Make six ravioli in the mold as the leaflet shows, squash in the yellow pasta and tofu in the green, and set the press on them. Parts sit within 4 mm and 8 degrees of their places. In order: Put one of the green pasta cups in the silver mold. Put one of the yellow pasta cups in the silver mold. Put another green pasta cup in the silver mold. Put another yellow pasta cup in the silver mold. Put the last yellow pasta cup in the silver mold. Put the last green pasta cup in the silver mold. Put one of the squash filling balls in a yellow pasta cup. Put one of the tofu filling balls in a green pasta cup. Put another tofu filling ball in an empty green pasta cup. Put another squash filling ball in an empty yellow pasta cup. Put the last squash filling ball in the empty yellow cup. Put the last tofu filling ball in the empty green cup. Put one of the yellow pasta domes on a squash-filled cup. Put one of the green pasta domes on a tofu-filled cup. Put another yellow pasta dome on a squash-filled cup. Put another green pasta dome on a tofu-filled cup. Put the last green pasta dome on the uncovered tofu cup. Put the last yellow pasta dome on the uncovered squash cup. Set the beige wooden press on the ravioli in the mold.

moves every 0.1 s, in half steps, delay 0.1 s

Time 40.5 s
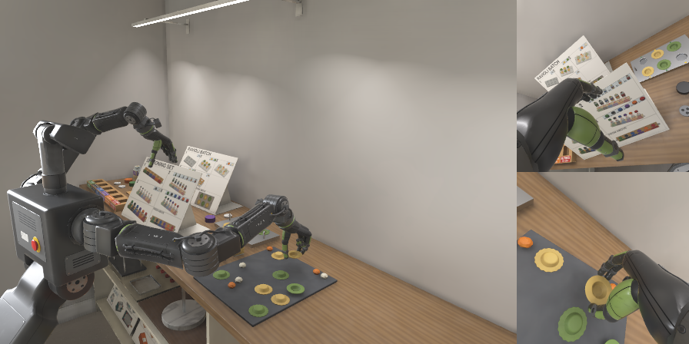C515 R527650535500600500573500569051t515513625i524579625m506579625r490541563l479540556e465616457 L406589592500600500441500419096t515512623i521394624m504394625r487393622l472396602e323561602

R441496586500474500500
R441496586500472500500
R439498587500472500500e512498545
R441498586500474500500e510498548
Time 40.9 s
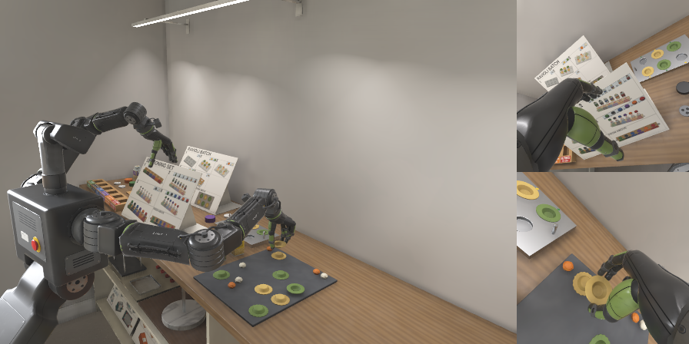C515 R516649551500600500559501581051t515513625i524579625m506579625r490541563l479540556e467616466 L405588592500600500441500419096t515512623i521394624m504394625r487393622l472396602e323561602

R441496586502474499500e510498553
R441496586503474501500
R441496586501474502500
R441500586500474500500
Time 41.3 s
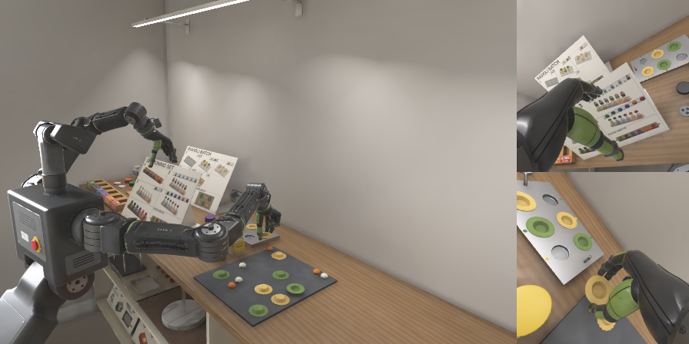C515 R504649570499600500542500591051t515513625i524579625m506579625r490541563l479540556e469616479 L405588592500600500441500419096t515512623i521394624m504394625r487393622l472396602e323561602

R443512582500474500500
R449524573500474500500
R467534548502478499500
R484534520502486499500
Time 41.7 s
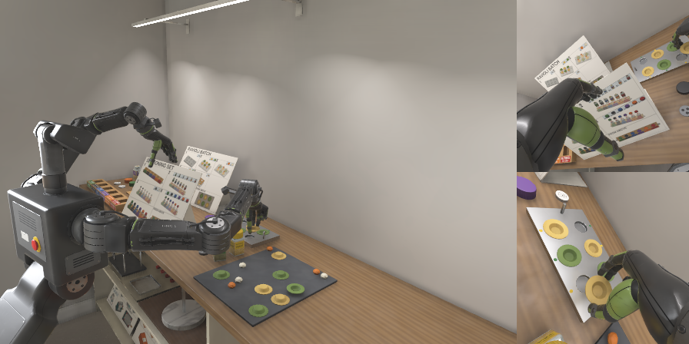C515 R493653587499600499524501597051t515513625i524579625m506579625r490541563l479540556e469619491 L405589592500600500441500419096t515512623i521394624m504394625r487393622l472396602e323561602

R495520503502492499500
R497504499
hold
hold
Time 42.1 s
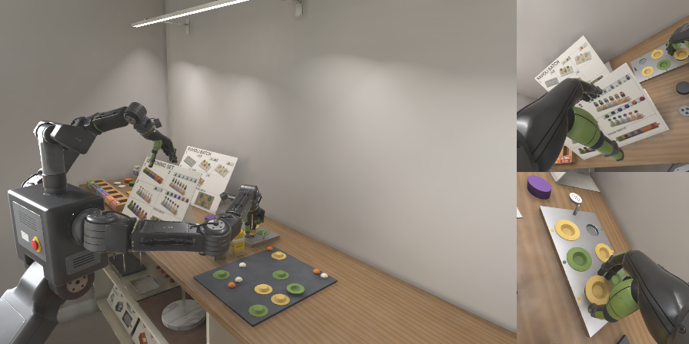C515 R492657588500600500519500598051t515513625i524579625m506579625r490541563l479540556e469620491 L406588592500600500441500419096t515512623i521394624m504394625r487393622l472396602e323561602

hold
hold
hold
R496498498
hold
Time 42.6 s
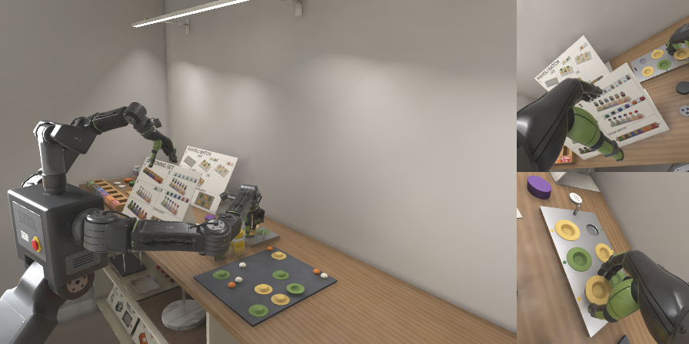C515 R492657588500600500519500598051t515513625i524579625m506579625r490541563l479540556e469620491 L405588592500600500441500419096t515512623i521394624m504394625r487393622l472396602e323561602

R497498499
hold
hold
R497504502498502501500
R495512503
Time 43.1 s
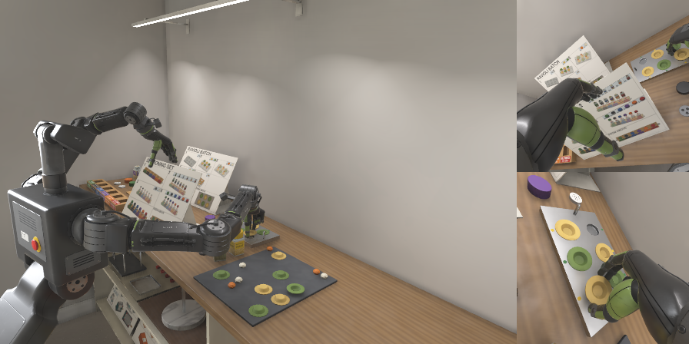C515 R492659588499600500520500598051t515513625i524579625m506579625r490541563l479540556e469621491 L405588592500600500441500419096t515512623i521394624m504394625r487393622l472396602e323561602

R495512503
R497506502t499502500m500499500
R497500499t500501500i500499500
R497496499t500499500i500501500m500501500
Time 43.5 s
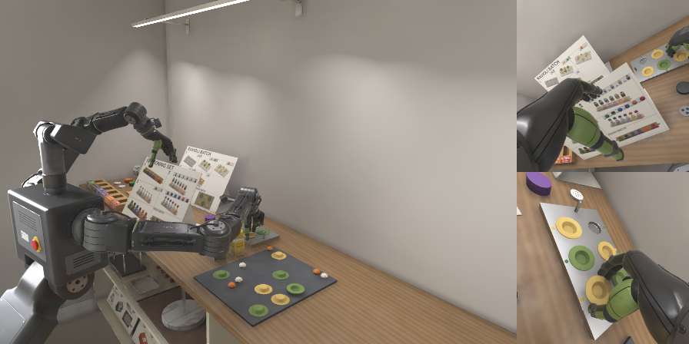C515 R491660588499600500520501598051t515513625i524579625m506579625r490541563l479540556e468621491 L405588592500600500441500419096t515512623i521394624m504394625r487393622l472396602e323561602

R499482498499502498500t500497500i500504500m500503500
R501462494499506498500t500495500i500506500m500506500e501480497
R512446474502516499500e504474481
R527444447502526499500r500500502l500500502e505472456
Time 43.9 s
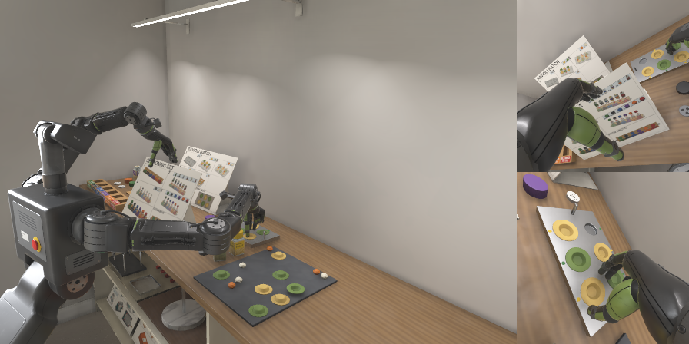C515 R493654586500600500525500597060t515509625i524584625m506584625r490541563l479540556e469618490 L405588592500600500441500419096t515512623i521394624m504394625r487393622l472396602e323561602

R541464424500530500500t500499500
R548484412500530500500
R550496408500530500500r500500502l500500501
R549496406498530501500
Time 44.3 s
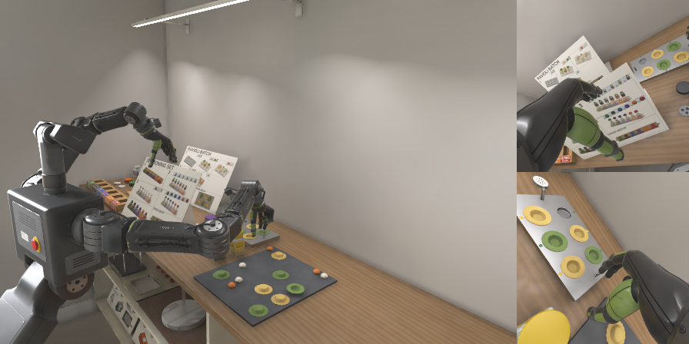C515 R503650568500600500547500588062t515508625i524585625m506585625r491540565l479540558e469616475 L406588592500600500441500419096t515512623i521394624m504394625r487393622l472396602e323561602

R545496407498530501500
R542498406500530500500l500500501
R543498404500530500500
R540498403500530500500
